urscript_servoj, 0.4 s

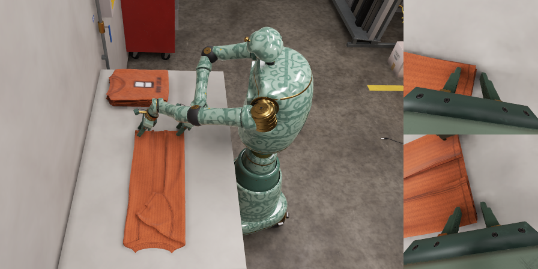R joints 81 8 -116 95 -165 74 80, 465 26 21, 49 14 -86, 19 -98 -5, 45. L joints 77 -5 -108 32 78 -61 -97, 668 71 18, 48 14 -87, 20 -98 -5, 45. Torso joints 349. Base. Camera 187 1401 1563, 7 -66 -75, -99 -16 5
servoj([1.4101, 0.1452, -2.0188, 1.6617, -2.8713, 1.2950, 1.3885]) # right
rq_move(151) # right
servoj([1.3471, -0.0919, -1.8910, 0.5536, 1.3690, -1.0594, -1.6927]) # left
rq_move(152) # left
set_torso([0.349])
set_base([0.000, 0.000, 0.0000])

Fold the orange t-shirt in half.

servoj([1.3958, 0.1412, -2.0212, 1.6432, -2.8775, 1.2836, 1.3897]) # right
servoj([1.3344, -0.1072, -1.8877, 0.5172, 1.3695, -1.0457, -1.7155]) # left
set_base([0.000, 0.000, -0.0001])
